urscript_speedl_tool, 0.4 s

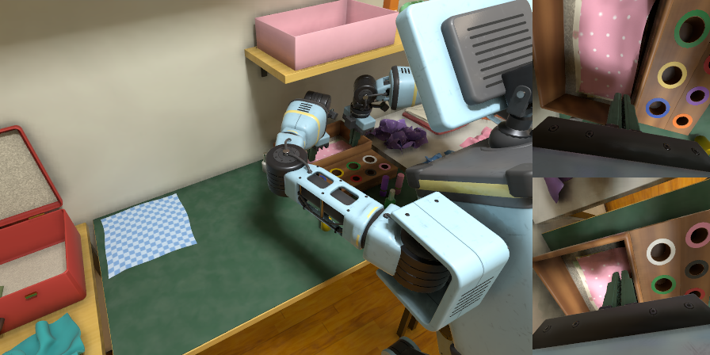R 263 680 1021, -6 99 12, 44 13 -89, 3. L 106 680 944, -5 99 12, 44 13 -89, 2. Base. Camera 762, -4 63 78, 100 7 0

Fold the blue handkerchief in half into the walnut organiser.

speedl(in_tool([0.001, 0.042, -0.090, 0.42, 0.00, 0.00]), a=5) # right
rq_move(202) # right
speedl(in_tool([-0.001, 0.043, -0.090, 0.42, 0.00, 0.00]), a=5) # left
rq_move(197) # left
set_base([0.000, 0.000, 0.000])
